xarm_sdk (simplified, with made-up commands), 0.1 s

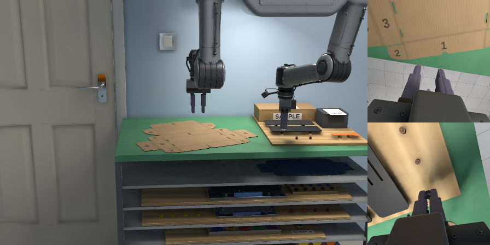R 406 -129 923, 0 0 -100, -97 26 0, 9. L 340 249 1014, 0 0 -100, 0 -100 0, 30. Base. Camera -1481 428 1442, 96 -6 -25, -7 -100 0
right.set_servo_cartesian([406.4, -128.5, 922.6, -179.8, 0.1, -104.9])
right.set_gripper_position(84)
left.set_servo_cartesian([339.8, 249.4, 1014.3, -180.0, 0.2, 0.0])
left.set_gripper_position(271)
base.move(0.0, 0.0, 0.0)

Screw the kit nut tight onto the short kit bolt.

right.set_servo_cartesian([406.3, -127.3, 925.0, -178.6, 0.3, -99.9])
right.set_gripper_position(61)
left.set_servo_cartesian([341.2, 249.3, 1016.1, -179.9, -2.5, 0.0])
base.move(0.0, 0.1, 0.0)
